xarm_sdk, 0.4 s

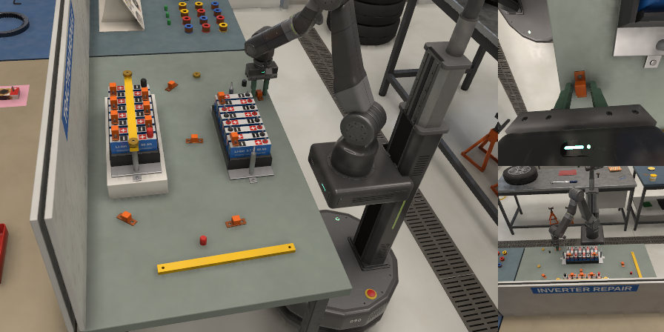R 316 -354 8, 0 0 -100, 100 8 0, 34. Base. Camera 765 1121 1067, -21 -70 -68, -97 21 8
arm.set_servo_cartesian([316.1, -354.4, 8.5, 179.9, 0.1, 94.4])
arm.set_gripper_position(261)
base.move(0.0, 0.0, 0.0)

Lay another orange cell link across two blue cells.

arm.set_servo_cartesian([315.8, -354.1, 7.9, 179.9, 0.0, 94.9])
arm.set_gripper_position(0)
base.move(0.0, 0.1, 0.0)
